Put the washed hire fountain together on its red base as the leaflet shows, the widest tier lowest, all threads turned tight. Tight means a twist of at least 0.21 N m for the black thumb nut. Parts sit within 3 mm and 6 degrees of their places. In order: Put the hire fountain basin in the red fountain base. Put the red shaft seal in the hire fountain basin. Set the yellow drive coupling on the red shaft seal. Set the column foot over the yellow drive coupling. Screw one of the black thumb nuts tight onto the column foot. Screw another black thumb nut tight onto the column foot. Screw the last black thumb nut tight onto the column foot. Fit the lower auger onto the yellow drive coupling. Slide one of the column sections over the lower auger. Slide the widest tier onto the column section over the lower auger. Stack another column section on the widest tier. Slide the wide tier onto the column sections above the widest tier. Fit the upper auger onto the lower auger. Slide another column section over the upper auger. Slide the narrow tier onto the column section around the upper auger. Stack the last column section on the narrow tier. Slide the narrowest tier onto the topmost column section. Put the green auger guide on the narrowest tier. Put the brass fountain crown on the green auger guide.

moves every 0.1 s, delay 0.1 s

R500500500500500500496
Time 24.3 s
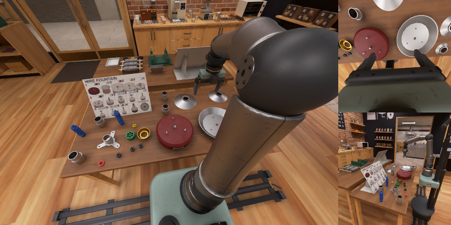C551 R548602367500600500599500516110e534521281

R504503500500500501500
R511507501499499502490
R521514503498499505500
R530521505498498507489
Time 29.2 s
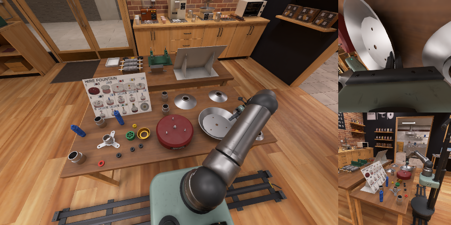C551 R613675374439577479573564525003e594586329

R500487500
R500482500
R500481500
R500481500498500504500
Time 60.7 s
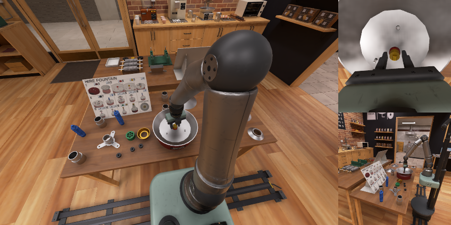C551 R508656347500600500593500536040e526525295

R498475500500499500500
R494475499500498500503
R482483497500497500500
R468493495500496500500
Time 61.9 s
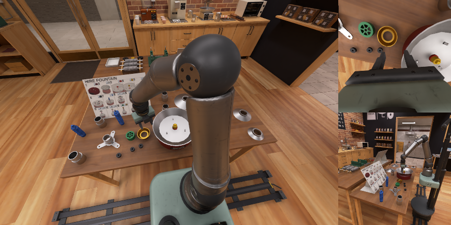C551 R462644340500600500585500552052e514526294

R446500492500494500500
R446499492500494501504
R446499492500494501500
R445500492500494500500
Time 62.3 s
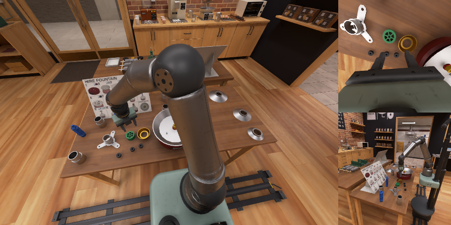C551 R438643337500600500580500559056e503531299

R446500492500495500500
R447499492500495501505
R449499493500494501500
R452501493500495500500
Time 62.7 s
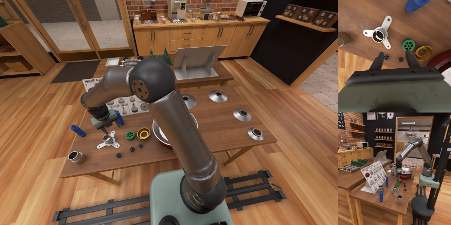C551 R415643333500600499575500566061e489539303

R462509494501495500500
R475519496501495501503
R488527499500496501500
R496531500500497500500
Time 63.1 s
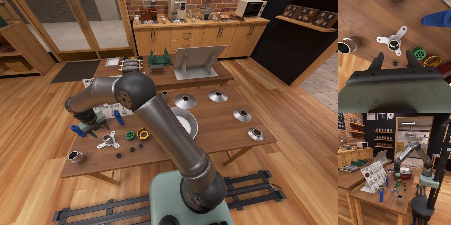C551 R400649331500600500570500571064e478548306

R500526500
R500517500
R500508500500500501500
hold
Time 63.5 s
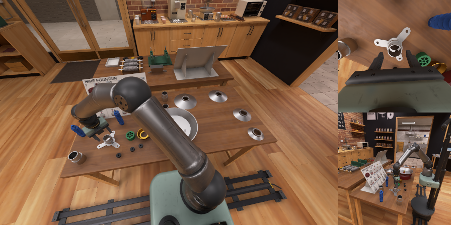C551 R400659331500600500569500573064e474553308

R501500500
hold
hold
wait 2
R500505500500500500497
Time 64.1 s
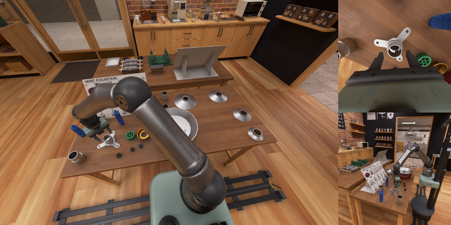C551 R400659331500600500569500573064e474553308

R500511500
R500516500
R500518500
R500516500
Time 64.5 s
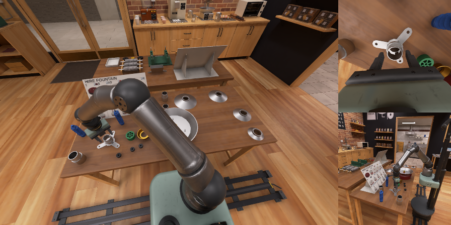C551 R400664331500600500569500573061e473555309

R500511501
hold
R500502500
R500500500500500500460
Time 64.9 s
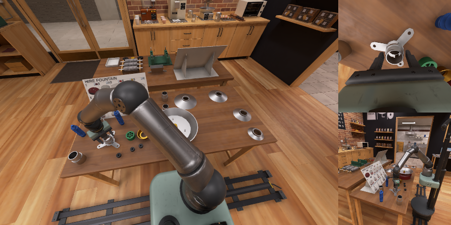C551 R400668331500600500569500573061e471558309

R500500500500500500460e502501504
R500500500500500500460
R500500500500500500490
R500500500500500500490
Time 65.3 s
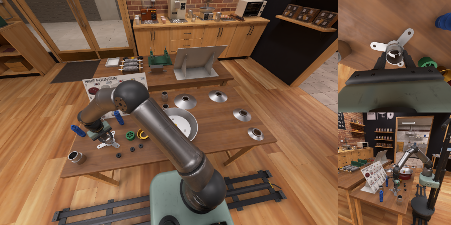C551 R400668331500600500569500573046e471558310

R500500500500500500490
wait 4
R500492500
R501482500
R505474501
R511470502500499500500
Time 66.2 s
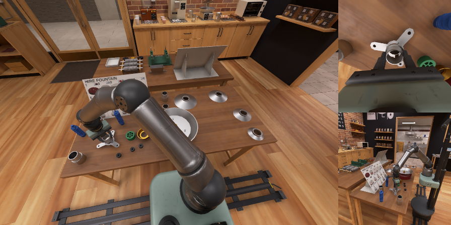C551 R400665331500600500569500573046e473556310

R523468503
R534467505500498500500
R540467506
R542468506500499500500
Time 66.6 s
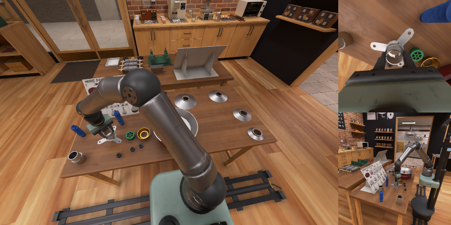C551 R410651333500600500567500574046e483546307

R544471506500498500500
R546473507
R548478508500498499500
R549482507
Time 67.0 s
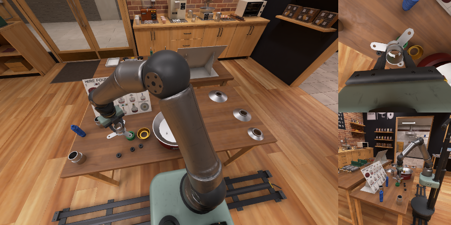C551 R429639335499600500565500576046e499534301

R550487507499499500500
R551491508500498500500
R552495508
R552496507500499499500
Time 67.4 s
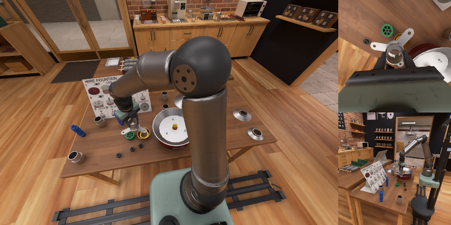C551 R451633339499600500563500577046e513526293

R552497508500499499500
R552497508500498500500
R553497508
R553497508500499499500
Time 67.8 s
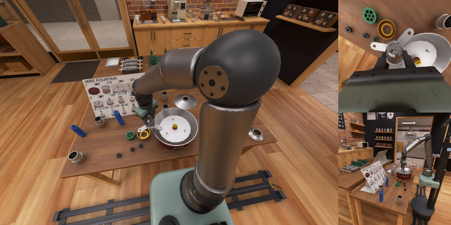C551 R474632342500600500561500579046e522522284

R551497508500498499500
R549497507
R543498506500499500500
R535499505
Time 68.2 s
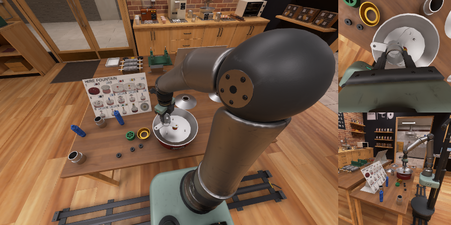C551 R496631345500600500560500580046e527520278

R524505504500499499500
R514512502
R505514501
R501511500
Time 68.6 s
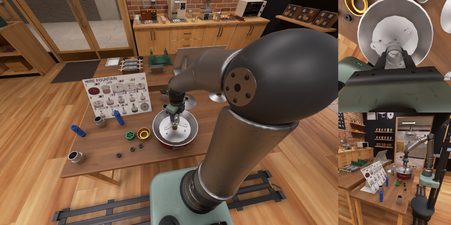C551 R508634347500600500559500581046e528520278

R500507500
hold
hold
hold
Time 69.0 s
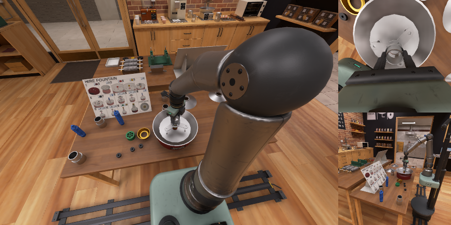C551 R508637347500600500559500581046e528521281

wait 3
R500505500499500501500
R499510499
R500513500
R500513500
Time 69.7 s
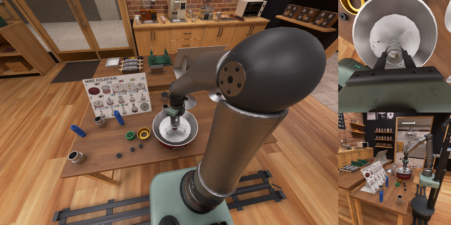C551 R508640347500600499559501581046e528521282

R500511500
R500508500
R500507500
R500507500
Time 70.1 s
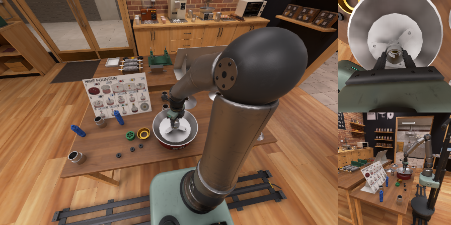C551 R508645347500600499559501581046e528522287

R500506499
R500506500
R500506500
R500506500
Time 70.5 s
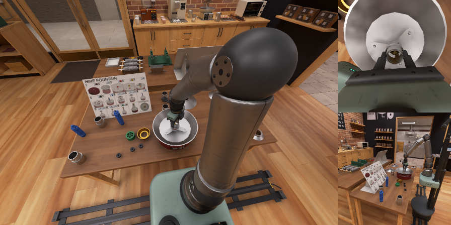C551 R508648347500600499559501581046e528523289

hold
hold
hold
R500501500499500501516
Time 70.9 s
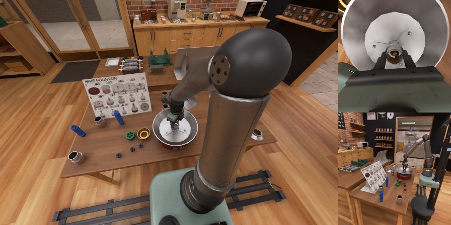C551 R508650347500600499559501581046e528523290

hold
R500501500500500500500
hold
hold
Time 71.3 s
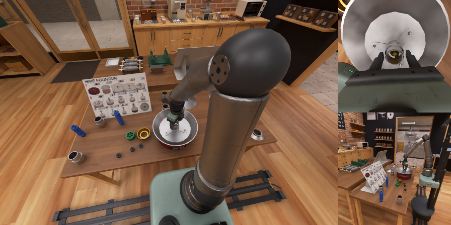C551 R508650347499600499559501581062e528524291

hold
R500492500
R500482500500498500500
R500473500500492500500
R498468500500485500496
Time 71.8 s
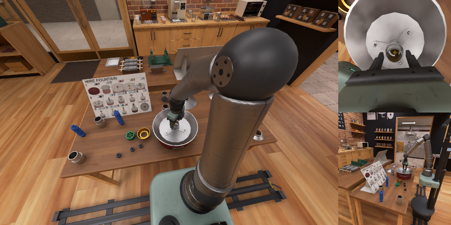C551 R508646347499600499558501582062e528523288

R492472497500482500500
R485481493500481500494
R473493488500478500500
R463501483500476500500
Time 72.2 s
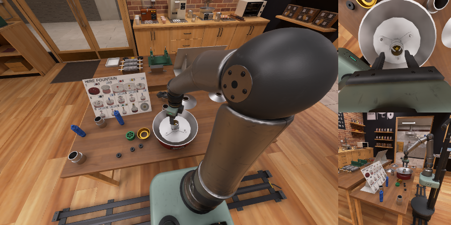C551 R504635346499600499535501594056e528521278

R457507480500474500500
R455511479500473500495
R454515480500473501500
R456519481500472501500
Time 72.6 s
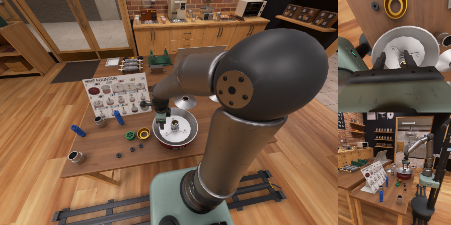C551 R487637338500600499497501600051e525521280

R459525482500472500500
R461529482500473500495
R462530483500473501500
R464529484500474501500
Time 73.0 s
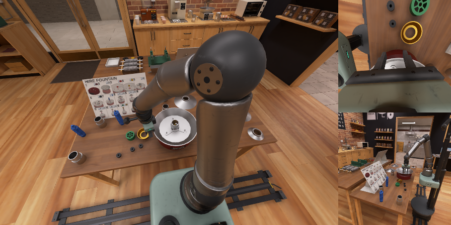C551 R468647329500600499456501590046e518524291

R468528486501477500500
R475526489501480500497
R486525493500483501500
R495525498500487501500
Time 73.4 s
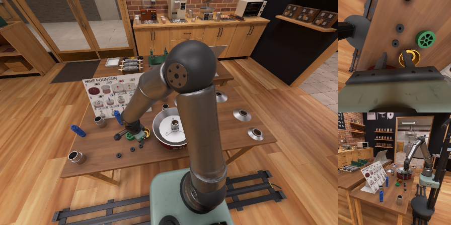C551 R454660323501600500427500568043e507531302

R499521500500493500500
R500515500
R500507500
R500502500
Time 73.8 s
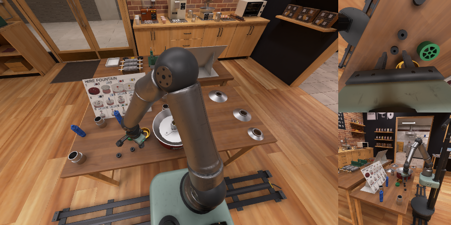C551 R453669322500600500419501559043e502536308

hold
hold
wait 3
R500508500500501500497
R501516500
